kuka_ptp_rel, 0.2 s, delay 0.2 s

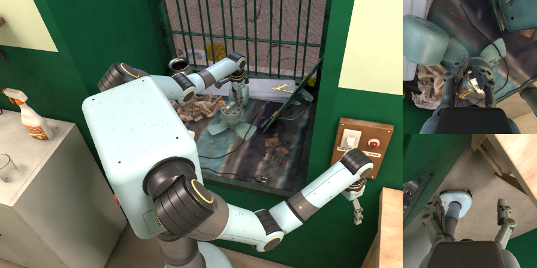R joints 30 0 86 0 -115 0, 516 -241 248, 0 0 -100, 0 -100 0, 104. L joints 39 24 42 19 -83 -29, 536 488 134, 1 0 -100, -18 -98 0, 10. Torso joints 553. Camera -49 -677 1342, 21 65 -73, 90 -43 -12

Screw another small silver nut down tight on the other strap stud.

R: PTP_REL {A1 0.04, A2 -0.01, A3 -0.10, A4 -0.01, A5 0.04, A6 0.00}
L: PTP_REL {A1 0.45, A2 0.01, A3 -0.84, A4 0.17, A5 0.26, A6 -0.83}
L: GRIP(16.1)
